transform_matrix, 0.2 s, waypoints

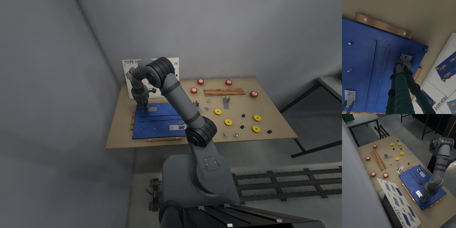R 533 321 52, 2 0 -100, 50 86 1, 20. Base. Camera 11 164 734, 56 -4 -83, -6 -100 0
matrix: -0.864 0.504 0.021 0.533 0.504 0.864 -0.005 0.321 -0.020 0.006 -1.000 0.052; gripper: 0.020
base: 0.000 0.000 0.000

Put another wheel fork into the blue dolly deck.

matrix: -0.859 0.511 0.021 0.533 0.511 0.860 -0.005 0.320 -0.020 0.006 -1.000 0.081
